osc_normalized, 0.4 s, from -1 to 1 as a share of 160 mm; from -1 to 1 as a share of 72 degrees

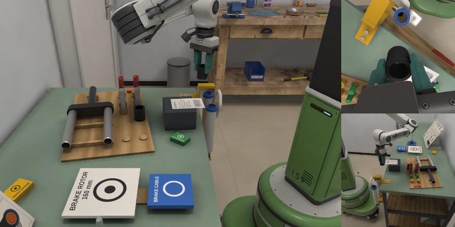R 295 -307 163, 0 0 -100, -38 92 0, 39. Base. Camera 840 590 558, -36 -79 -49, -91 42 0

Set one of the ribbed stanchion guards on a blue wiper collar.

[-0.284, 0.004, -0.407, -0.001, 0.004, -0.019, 0.36, 0.000, 0.000, 0.000]
